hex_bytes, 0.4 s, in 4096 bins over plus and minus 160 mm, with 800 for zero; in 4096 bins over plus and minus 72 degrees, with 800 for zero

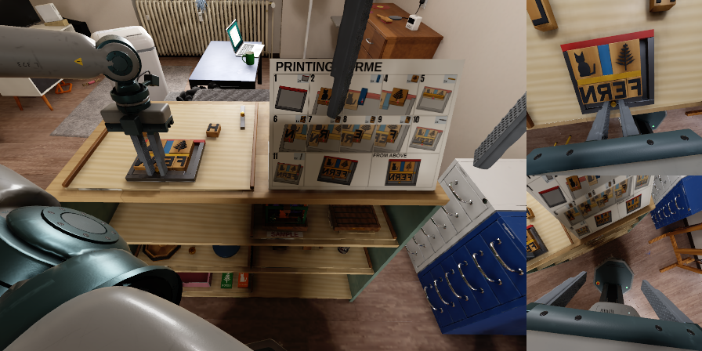R 139 138 196, 0 100 0, 83 0 -56, 128. L -269 432 422, 0 99 -14, 100 0 -2, 21. Base. Camera 471, 0 73 68, 100 0 0

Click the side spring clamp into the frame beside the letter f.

80080080080080080000081A8346807F68057BFD66800800800
